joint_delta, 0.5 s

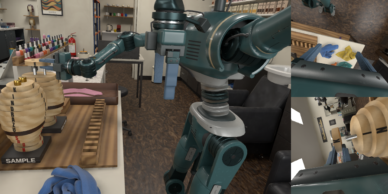R joints 81 20 -103 78 -8 -80 18, 702 -158 1127, 94 -35 0, 0 1 -100, 17. L joints 10 114 8 130 -61 88 -141, 292 335 1191, 0 0 -100, 0 100 0, 110. Torso joints 496. Base. Camera 399 786 1324, -14 -93 -34, -99 13 6

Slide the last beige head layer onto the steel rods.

R487497496490488502511484
